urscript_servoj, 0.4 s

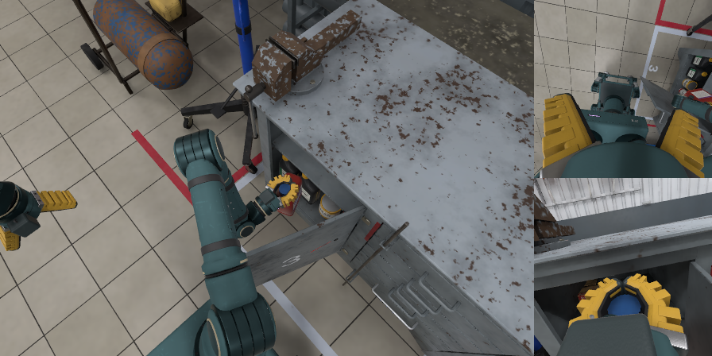R joints 19 66 -27 124 70 -100 20, 287 -537 821, -10 -98 17, -100 9 -2, 3. L joints -32 23 2 96 -18 74 41, 465 -12 1131, 0 0 -100, 0 -100 0, 87. Torso joints 57. Camera -13 -226 1772, 35 -25 -90, -67 -75 -5
servoj([0.3262, 1.1591, -0.4751, 2.1601, 1.2261, -1.7371, 0.3533]) # right
rq_move(247) # right
servoj([-0.5653, 0.3985, 0.0379, 1.6747, -0.3146, 1.2858, 0.7236]) # left
rq_move(1) # left
set_torso([0.057])

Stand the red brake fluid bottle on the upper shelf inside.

servoj([0.3857, 1.3408, -0.5246, 1.9931, 1.1990, -1.6791, 0.3970]) # right
rq_move(255) # right
servoj([-0.5640, 0.3978, 0.0375, 1.6780, -0.3144, 1.2831, 0.7229]) # left
set_torso([0.058])
